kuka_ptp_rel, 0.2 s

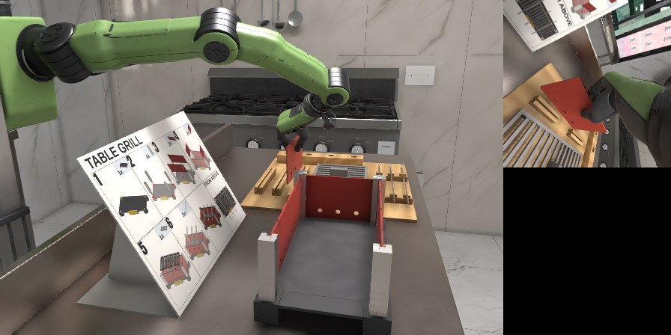R joints -50 103 48 85 9, 391 -588 1021, 55 8 -83, -14 99 1, 0, tips 16 40 124, 24 53 125, 6 52 125, -10 41 58. Torso joints 735. Base. Camera -686 -925 1318, 88 38 -30, 39 -92 -2

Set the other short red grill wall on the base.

PTP_REL {A1 2.84, A2 0.36, A3 1.43, A4 -3.91, A5 5.41}
